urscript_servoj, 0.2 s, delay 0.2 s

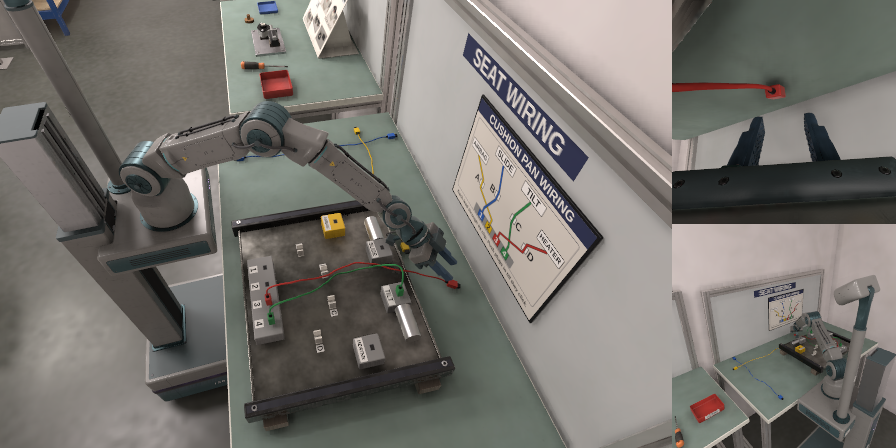R joints 25 58 -7 69 -32 7 -137, 757 -410 61, 58 -46 -67, 62 78 0, 42. Torso joints 522. Base. Camera 324 -874 918, 17 62 -77, 96 -27 0
servoj([0.4329, 1.0197, -0.1190, 1.2013, -0.5668, 0.1163, -2.3854])
rq_move(158)
set_torso([0.522])
set_base([0.000, 0.000, 0.0000])

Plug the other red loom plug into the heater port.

servoj([0.6586, 1.1752, 0.3212, 0.8626, -0.5586, 0.5580, -2.7633])
set_base([0.000, 0.000, -0.0001])
